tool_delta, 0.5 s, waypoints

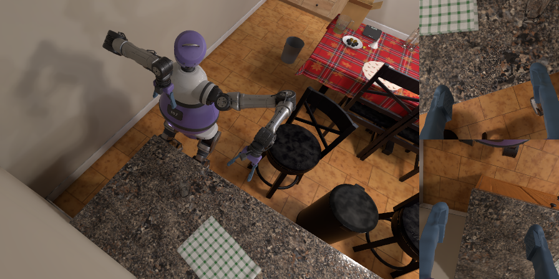R -122 948 819, 0 100 0, 84 0 -54, 100. L 251 1036 497, -36 86 -37, -79 -8 60, 100. Camera 1249, 9 84 54, 99 -11 0

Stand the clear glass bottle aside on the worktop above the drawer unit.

R500500500500500500500 L496519537488526513500
